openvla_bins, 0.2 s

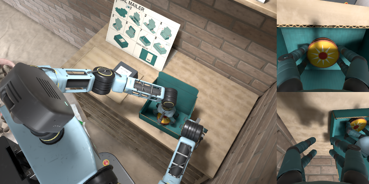R 251 166 1084, 25 10 96, -83 -49 27, 33, tips 19 -25 131, 19 25 131, -19 25 131, -19 -25 131. L 139 128 1245, 1 47 88, -86 -45 25, 68, tips 19 42 131, 19 -42 131, -19 -43 131, -19 44 131. Base. Camera 1989, -1 -47 -88

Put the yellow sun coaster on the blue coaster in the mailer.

128 128 128 128 128 128 77 128 128 128 128 128 128 128 128 128 128 128 128 128 128 128 128 128 128 165 128 142 129 128 106 130 128 106 130 128 150 130 128 128 128
